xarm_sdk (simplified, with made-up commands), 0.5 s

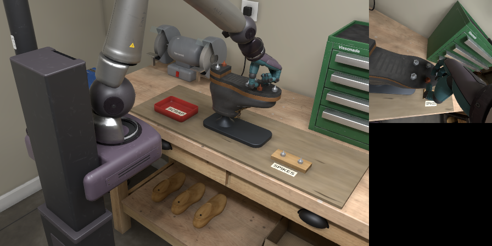R 519 -173 225, -1 1 -100, 95 -32 -1, 14, tips 17 27 106, 18 68 108, 6 43 74, -10 41 66, -21 39 60. Base. Camera -453 -669 727, 66 55 -51, 65 -76 1
arm.set_servo_cartesian([518.8, -173.5, 225.1, -179.6, -0.2, 71.4])
arm.set_gripper_position(125)
arm.move_thumb(17.0, 26.6, 106.0)
arm.move_index(17.6, 68.2, 107.9)
arm.move_middle(6.2, 43.3, 73.8)
arm.move_ring(-9.9, 40.6, 65.7)
arm.move_little(-21.5, 39.0, 59.7)
base.move(0.0, 0.0, 0.0)

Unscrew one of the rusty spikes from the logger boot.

arm.set_servo_cartesian([518.7, -173.8, 213.7, -179.6, 0.0, 70.3])
arm.move_thumb(17.0, 26.0, 106.3)
arm.move_index(17.6, 68.0, 107.9)
arm.move_middle(6.2, 43.8, 73.2)
arm.move_ring(-9.9, 40.6, 65.5)
arm.move_little(-20.9, 39.1, 59.1)
